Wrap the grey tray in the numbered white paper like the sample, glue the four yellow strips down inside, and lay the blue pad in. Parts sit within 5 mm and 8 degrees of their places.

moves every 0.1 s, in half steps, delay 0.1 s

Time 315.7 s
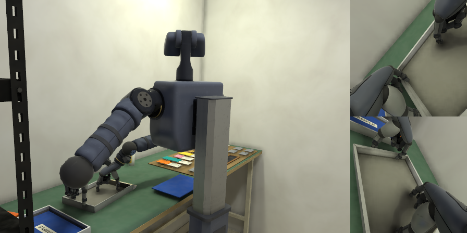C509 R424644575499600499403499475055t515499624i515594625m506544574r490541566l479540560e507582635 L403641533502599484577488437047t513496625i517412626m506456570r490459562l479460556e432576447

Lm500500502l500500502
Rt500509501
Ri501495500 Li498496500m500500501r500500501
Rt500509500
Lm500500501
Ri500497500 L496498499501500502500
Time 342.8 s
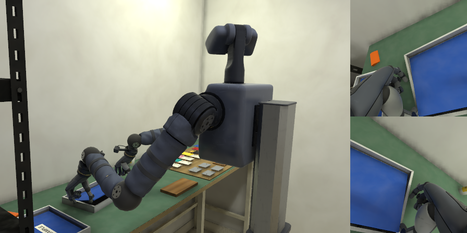C509 R440640589513598483424521562042t514508618i515586620m506544574r490540566l479539560e530569598 L409640527522598500595479477042t514492619i515414619m506456574r490460567l478461559e469598456

R499502498t505499500 L503502503t505501499
hold
hold
R500500500 L500500500t505502500
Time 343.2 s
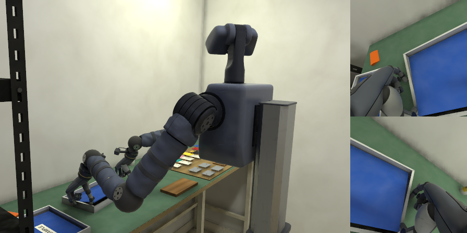C509 R440641589513598483424520562042t514508618i515586620m506544574r490540566l479539560e530569598 L409641527521598500595480476042t514492618i515414619m506456574r490460567l478461559e469598456

R503500501 L499500498
R503500503 L499498496
R504500505t503499500 L500498494
R504496507 L497496492
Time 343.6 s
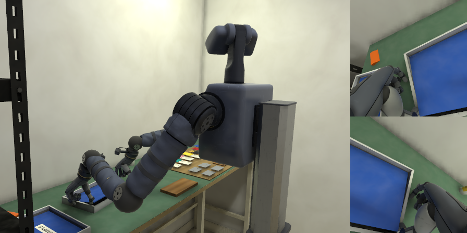C509 R440641590512598483424520562042t517508618i515586620m506544574r490540566l479539560e531569599 L409641527521598500595480476043t516493618i515414619m506456574r490460567l478461559e469598455

R503490509t501498501i500502503 L497490491t502501501i500498503
R501474510t498498503 L496474493t499501502
R499460509t497498503i500502504 L494460496t497500503i500497504
R499446509t498498504i500502503 L492446496t496501505i500498504
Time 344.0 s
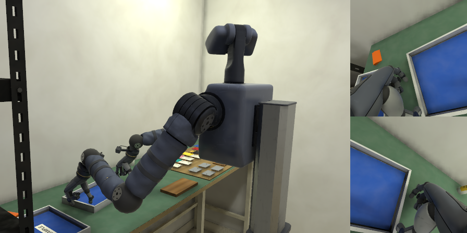C509 R441637592512598483424520562046t517505620i515589622m506544574r490540566l479539560e532567601 L408637525521598501595480476046t518495620i515412622m506456574r490460567l478461559e468597454

R504438505t500498503i500503502 L496438493t497502504i500497503
R530438494t498490502i500510501e524474538 L514438474t499510502i500490501
R557444481t500485500i501514499e542478549 L536442452t501516499i500488499e502496449
R570444476e548482547 L545444440t501513499i501489498e507496439
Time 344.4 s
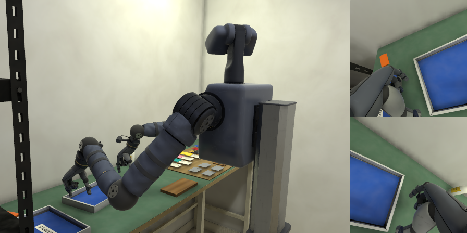C509 R443625592512598483424520562054t516501624i515595625m506544574r490540566l479539560e534563606 L408625523521598501595480476053t515499624i515405626m506456574r490460567l478461559e466596452

R571444474500500500500t500493499i500505499e546484542 L545444440500500500500e511494444
R564450476 L543450445e511494450
R557456481 L537456454i500499500
R544466485 L526466464
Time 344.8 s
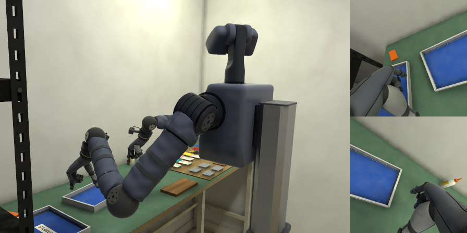C509 R458613586511598484424519562072t515487623i515605624m506544574r490540566l479539560e544560615 L418613510520598501595481477071t516512623i516395624m506456574r490460567l478461559e468595440

R530476490 L519476475
R517488494 L511488488
L503498495
hold
